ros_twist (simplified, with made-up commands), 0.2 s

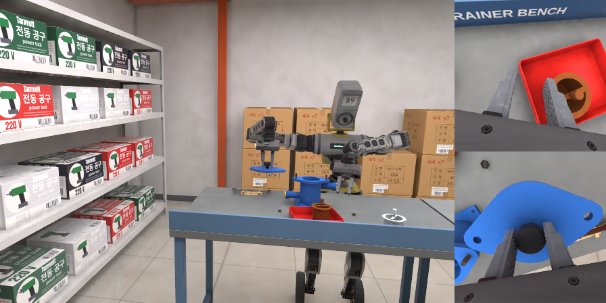R 423 -385 1048, 0 1 -100, -12 -99 0, 33. L 620 -42 991, 58 -18 -80, -29 -96 1, 34. Base. Camera 2009 -240 1384, -96 -21 -17, -22 98 1

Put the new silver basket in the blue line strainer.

right_twist: {linear: {x: 0.000, y: 0.000, z: 0.000}, angular: {x: 0.00, y: 0.00, z: 0.00}}
right_gripper: {position: 0.000}
left_twist: {linear: {x: 0.045, y: 0.205, z: -0.003}, angular: {x: 0.02, y: 0.06, z: 0.33}}
left_gripper: {position: 0.034}
cmd_vel: {linear: {x: 0.000, y: 0.000}, angular: {z: 0.00}}
